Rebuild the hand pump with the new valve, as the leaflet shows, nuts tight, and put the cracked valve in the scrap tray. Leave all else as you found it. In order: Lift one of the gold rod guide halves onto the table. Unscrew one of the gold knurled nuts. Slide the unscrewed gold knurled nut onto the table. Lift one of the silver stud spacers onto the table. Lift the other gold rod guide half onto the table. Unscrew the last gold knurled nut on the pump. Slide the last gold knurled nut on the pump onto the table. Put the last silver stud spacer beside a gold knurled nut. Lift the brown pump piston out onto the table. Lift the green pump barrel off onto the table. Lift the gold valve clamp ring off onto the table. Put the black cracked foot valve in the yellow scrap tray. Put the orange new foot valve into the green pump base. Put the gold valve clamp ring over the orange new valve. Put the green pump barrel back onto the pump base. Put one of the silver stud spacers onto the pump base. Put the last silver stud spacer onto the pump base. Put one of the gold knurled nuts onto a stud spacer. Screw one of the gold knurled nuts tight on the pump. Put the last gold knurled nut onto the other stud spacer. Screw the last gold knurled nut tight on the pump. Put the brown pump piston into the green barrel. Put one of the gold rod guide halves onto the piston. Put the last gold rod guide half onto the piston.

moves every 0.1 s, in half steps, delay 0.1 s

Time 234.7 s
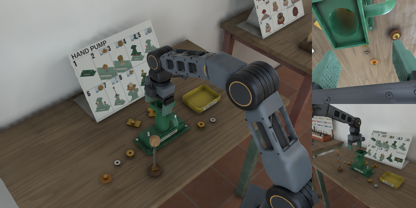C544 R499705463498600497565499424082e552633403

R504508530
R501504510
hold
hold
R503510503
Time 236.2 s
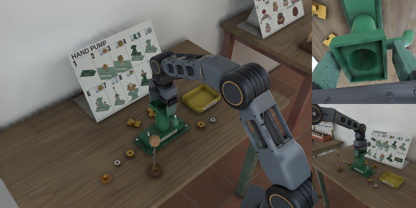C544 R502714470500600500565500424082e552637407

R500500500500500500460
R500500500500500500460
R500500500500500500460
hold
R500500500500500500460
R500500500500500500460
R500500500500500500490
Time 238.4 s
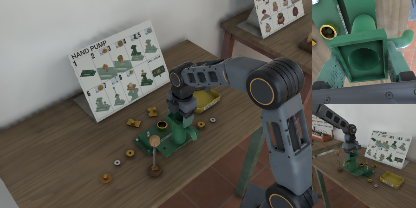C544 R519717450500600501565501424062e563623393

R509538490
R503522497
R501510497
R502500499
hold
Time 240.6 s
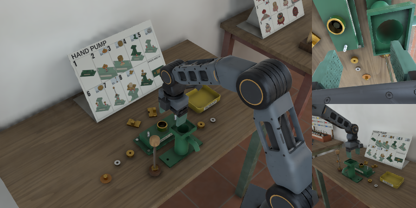C544 R505714461501600499566499424076e554632402

R462584541
R480598520
R494584506
R498558501
R502528499
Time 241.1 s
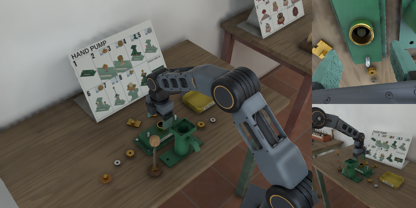C544 R499735467501600499566499424076e546644411

hold
hold
hold
R503508503500502500482
R506516506
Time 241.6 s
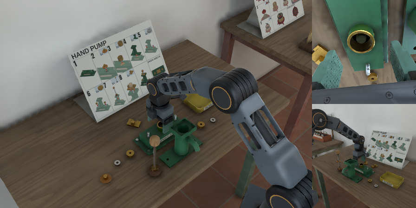C544 R499736467500600500565500424076e546644411

R508522510
R508522510501500502500
R510522509
R509518507
R504510505
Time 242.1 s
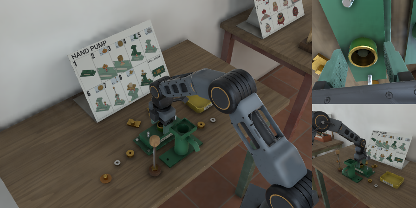C544 R502742470500600500565500424058e546647414

R501504502
R500500500
hold
R500500500500500500460
R500500500500500500460
R500500500500500500460
hold
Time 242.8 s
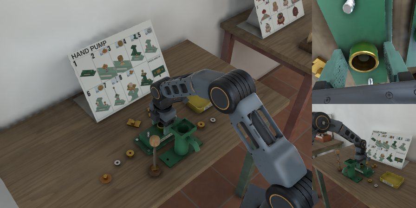C544 R502742470500600500565500424052e546647414

R500498500500500500460
R500498500500500500460
R500500500500500500490
R500500500500500500490
R500498500500500500490
R500488500
R500476500
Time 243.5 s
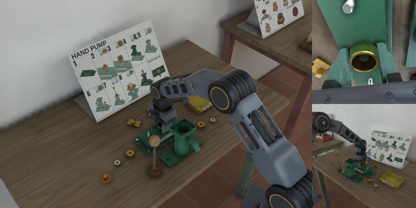C544 R502742470500600500565500424040e546647414

R496468499
R486466496
R456468490
R424472482
R398482477
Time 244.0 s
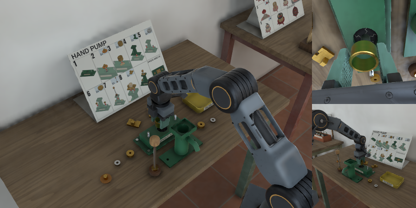C544 R496734469500600500565500424040e544647411

R389494476
R389516476
R396540475
R410560479
R426568484
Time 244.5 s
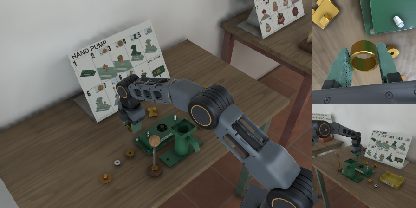C544 R468738462500600500565500424040e529666410

R456562490
R482548496
R496530501
R501520502
hold
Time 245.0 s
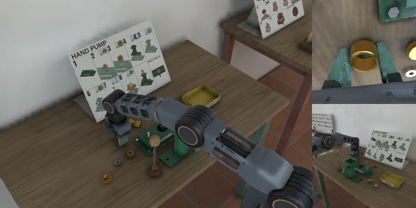C544 R460750461500600500565500424040e525678411

R502502499
R500502500
hold
hold
R500502500500500500514
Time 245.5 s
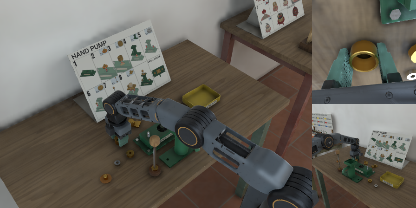C544 R460751461500600500565500424040e525678411

R500500500
hold
R500498500
hold
R500494500
R497482497
R496466495
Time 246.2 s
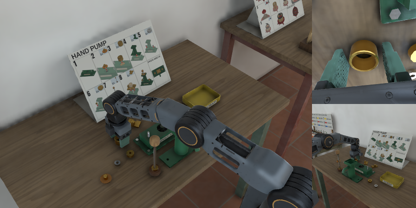C544 R460750460500600500565500424054e525677410

R512446498503500497500
R534430505507500491500
R562422514511500488500
R588426520513500483500
R609450525515500482500
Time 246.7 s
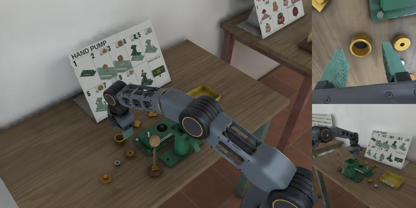C544 R469734462506600506565501424054e531659408

R616480527515500482500
R613512526513500483500
R604528525513500483500
R579532519510500486500
R551524512507500491500
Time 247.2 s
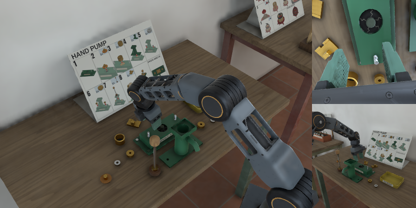C544 R497733468521596518565500424054e541646407

R525514506
hold
hold
hold
R503508503499500498484
R509514507
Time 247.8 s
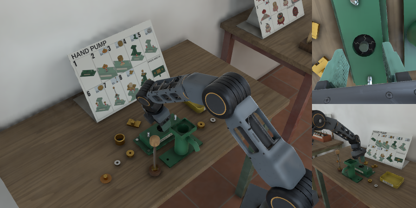C544 R501736469523595520565500424054e541646408

R512518511
R513518512
R512518511
R510516509
R506510506
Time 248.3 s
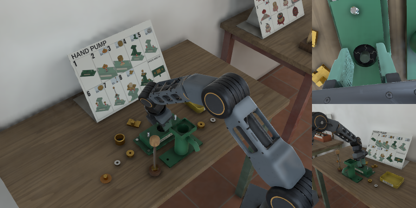C544 R504740472524595520565500424038e541648410

hold
hold
hold
R500500500500500500462
hold
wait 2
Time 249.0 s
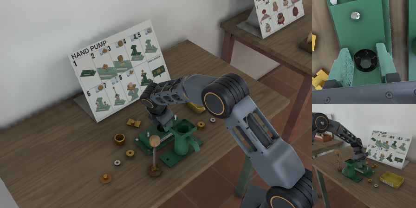C544 R505741473524595520565500424031e541648411

hold
hold
hold
hold
R500494500
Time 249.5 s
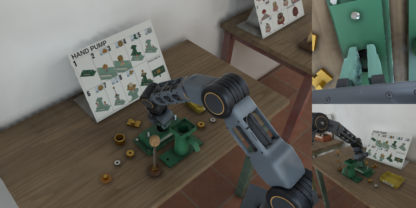C544 R505741473524595520565500424013e541648411

R500484500
R502474512
R508472533
R518476562
R533482586
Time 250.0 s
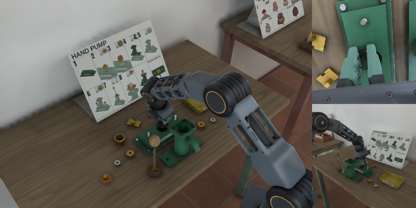C544 R506736479524595520565500424013e543649413

R547488598
R558492596
R569496588
R580500582
R586504576
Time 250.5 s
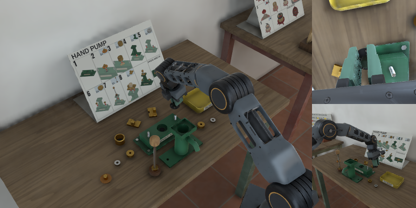C544 R522734503524595519565499424013e551658424

R591508570
R591508565
R590508562502500499500
R575510550
R553516534
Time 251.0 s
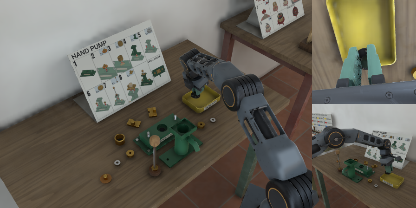C544 R547737520524595520565500424013e561665433

R526514518
hold
hold
R499500498
hold
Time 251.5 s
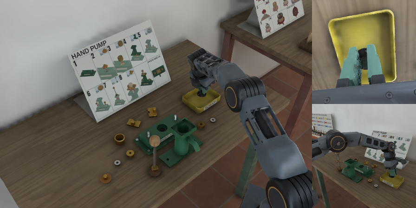C544 R549738521524595520565500424013e562668434

R500506500
R498516501
R498526501
R499532503
R499530503
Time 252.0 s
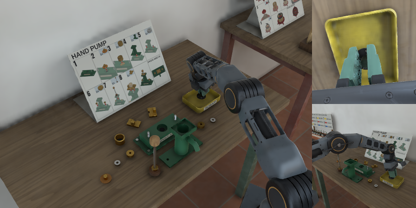C544 R548743522524595520565500424013e562671435

R499526503
R498520501
R500516500
R500510500
hold
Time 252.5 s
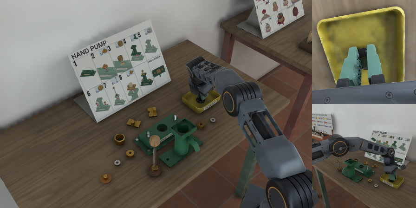C544 R548748522524595520565500424013e562674436

hold
R500502500500500500525
hold
R500500500
R500498500
R500496500
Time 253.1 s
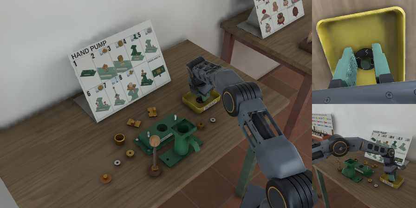C544 R548748522524595520565500424036e562674436

R499494498
R494482496
R487466488
R466460465499500503500
R445458441497500503500
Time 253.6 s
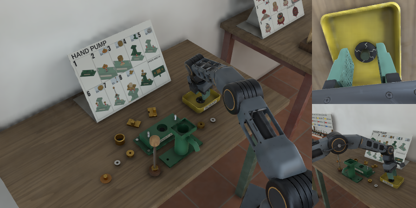C544 R545742519523595520565500424038e561667433

R428460422495500504500
R419462414496500506500
R417466410494500506500
R417470409494500506500
R413476406494500506500
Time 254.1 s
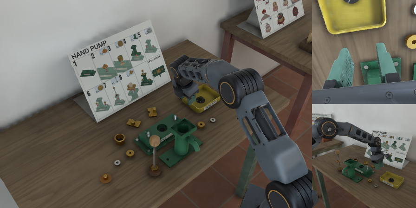C544 R525733497518597516565500424038e553650421

R413480406494500506500
R411486404494500506500
R413490406494500506500
R413496406494500506500
R411498404493500505500
